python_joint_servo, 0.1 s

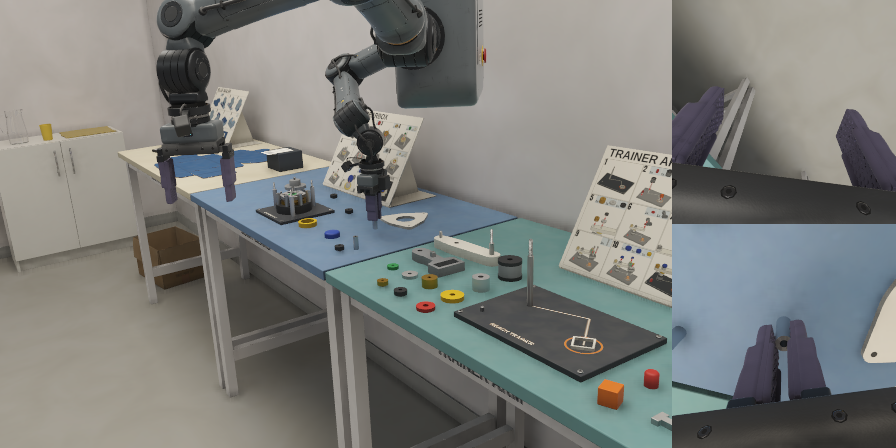R joints 71 29 -119 130 -70 -37 24, 209 -133 60, 0 0 -100, -26 -97 0, 13. L joints 1 113 -14 100 -74 20 17, 349 600 322, 0 0 -100, 99 13 0, 94. Torso joints 548. Base. Camera -178 1623 601, 26 -92 -30, -97 -25 -7
right.servo_j([1.242, 0.498, -2.072, 2.270, -1.227, -0.642, 0.423])
right.gripper.move(0.013)
left.servo_j([0.024, 1.970, -0.241, 1.740, -1.291, 0.355, 0.301])
left.gripper.move(0.094)
torso.move(0.548)
base.move(0.000, 0.000, 0.000)

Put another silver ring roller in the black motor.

right.servo_j([1.325, 0.585, -2.047, 2.300, -1.226, -0.558, 0.321])
right.gripper.move(0.000)
left.servo_j([0.024, 1.969, -0.241, 1.741, -1.291, 0.355, 0.302])
